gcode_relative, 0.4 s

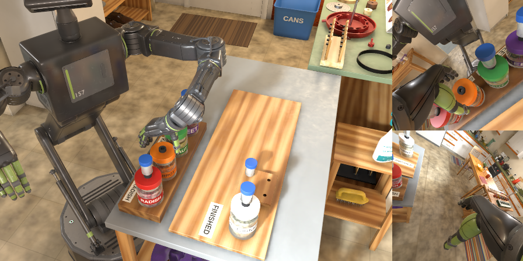R 359 -352 281, 0 0 -100, 100 0 0, 96, tips 15 -12 123, 21 106 124, 4 106 125, -13 107 122, -28 104 102. L 409 53 159, 0 1 -100, 94 35 0, 85, tips 15 3 124, 21 -96 125, 4 -97 125, -13 -98 121, -27 -94 107. Base. Camera 1112 -414 991, -56 48 -68, 65 76 0

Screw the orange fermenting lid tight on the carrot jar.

T2 G91 G1 X0.9 Y-3.9 Z-0.6 A-0.2 B-0.3 C8.0 S76.4
T2 M100 (thumb) -0.2 -6.9 0.0
T2 M100 (index) 0.0 7.2 0.0
T2 M100 (middle) 0.0 7.3 0.0
T2 M100 (ring) -0.1 8.2 0.1
T2 M100 (little) 0.2 6.8 2.5
